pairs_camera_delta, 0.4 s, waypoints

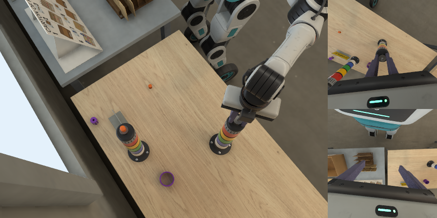R 10 -583 887, 4 33 94, 41 85 -31, 128. L 217 32 811, 4 33 94, 95 28 -14, 26. Base. Camera 1132, -4 -32 -94

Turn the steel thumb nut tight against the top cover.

R: position x=+0 y=+0 z=+1 | L: position x=-1 y=+1 z=+1 rotation rx=+0.0 ry=+0.1 rz=+0.4 grip=+20 | base forward=+0 left=+0 turn_left=+0.0
